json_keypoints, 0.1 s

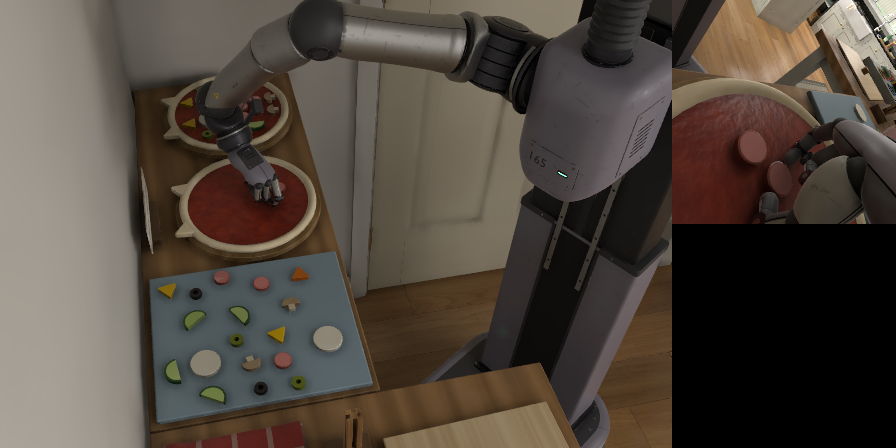R 344 -424 18, 0 0 -100, 0 100 0, 19, tips 15 17 91, 14 61 92, 5 38 54, -8 35 48. Base. Camera 929 390 987, -48 -50 -72, -73 68 1
{"arm": {"points": [344.3, -424.1, 138.4, 344.0, -444.1, 18.4, 343.9, -404.7, 18.3], "thumb": [14.6, 17.2, 90.7], "index": [13.7, 60.9, 91.6], "middle": [5.1, 37.5, 53.9], "ring": [-8.1, 35.2, 48.1]}, "base": [0.0, 0.0, 0.000]}

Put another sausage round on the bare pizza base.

{"arm": {"points": [344.8, -423.6, 140.5, 344.5, -443.3, 20.5, 344.4, -404.5, 20.4], "thumb": [13.8, 17.3, 90.7], "index": [13.3, 61.2, 91.8], "middle": [5.1, 36.6, 59.9], "ring": [-8.2, 33.6, 52.3]}, "base": [0.1, 0.0, 0.000]}
